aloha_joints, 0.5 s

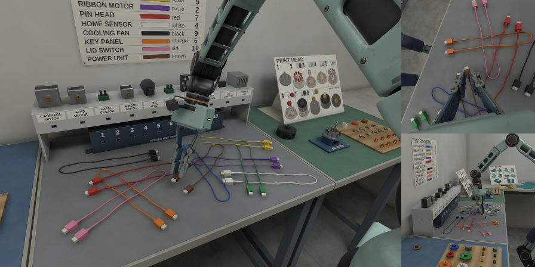R joints 19 48 4 92 19 56 -140, 510 -47 860, -14 38 -92, 94 35 0, 15. Torso joints 371. Base. Camera 86 258 1263, 66 -58 -49, -63 -77 6
[0.329, 0.837, 0.063, 1.604, 0.339, 0.984, -2.442, 0.11, 0.371, 0.000, 0.000, 0.000]

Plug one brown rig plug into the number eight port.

[0.404, 0.714, -0.009, 1.667, 0.542, 0.924, -2.126, 0.00, 0.371, 0.000, 0.000, 0.000]
